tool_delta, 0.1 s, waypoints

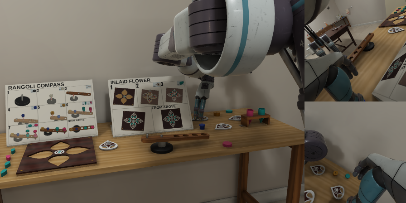R 489 210 1488, 0 100 0, -21 0 98, 62, tips 21 17 153, 33 99 155, 10 99 155. L 229 423 1380, -10 100 2, 22 0 98, 56, tips 22 -20 153, 34 -96 155, 9 -96 154. Base. Camera 514, -1 25 97, 100 2 0

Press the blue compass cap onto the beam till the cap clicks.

R500500499500500500499t500500500i500500500m499500500 L482531532498504510501t500500500i500499500m500500500 B499500500
